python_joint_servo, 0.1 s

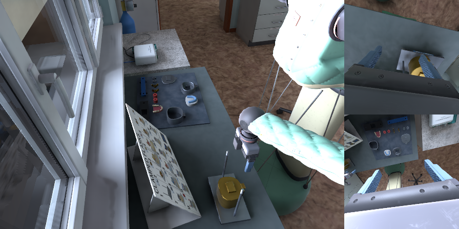R joints 100 60 -68 114 108 -115 58, 635 -333 609, 0 0 -100, 0 -100 0, 110. L joints 63 75 -92 137 64 -77 64, 464 329 110, 0 0 -100, 3 100 0, 96. Torso joints 764. Camera 792 831 882, -9 -72 -69, -99 17 -4
right.servo_j([1.737, 1.053, -1.185, 1.986, 1.881, -2.011, 1.020])
right.gripper.move(0.110)
left.servo_j([1.094, 1.305, -1.598, 2.396, 1.116, -1.340, 1.120])
left.gripper.move(0.096)
torso.move(0.764)

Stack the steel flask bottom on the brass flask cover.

right.servo_j([1.739, 1.055, -1.183, 1.990, 1.883, -2.012, 1.023])
left.servo_j([1.095, 1.179, -1.594, 2.400, 1.098, -1.396, 1.238])
